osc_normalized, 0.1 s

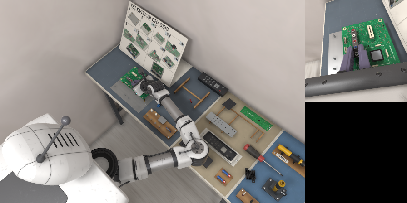R 662 329 56, 0 80 -60, 100 -1 0, 13. Base. Camera 245 -395 1282, 28 41 -87, 70 -71 -10

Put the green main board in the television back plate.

[0.000, 0.001, -0.023, 0.000, 0.000, 0.000, 0.99, 0.000, 0.000, 0.000]
